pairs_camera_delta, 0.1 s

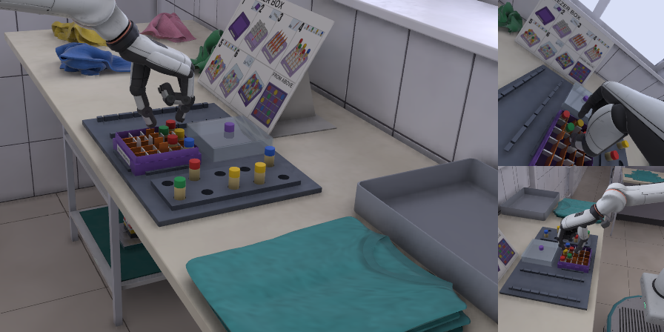R -172 -104 1359, 0 88 48, 90 -21 39, 23, tips 21 35 177, 22 98 178, 8 62 105, -14 58 93, -30 56 84. Base. Camera 1460, 5 -90 -43

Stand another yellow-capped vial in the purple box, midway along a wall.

position x=+37 y=+0 z=-29 rotation rx=-0.2 ry=-0.6 rz=+0.3 grip=+2 thumb thumb_x=+0 thumb_y=-1 thumb_z=+0 index index_x=+0 index_y=+1 index_z=+0 middle middle_x=+0 middle_y=+0 middle_z=+1 ring ring_x=+0 ring_y=+0 ring_z=+0 little little_x=+0 little_y=+0 little_z=+1 | base forward=+0 left=+0 turn_left=+0.0
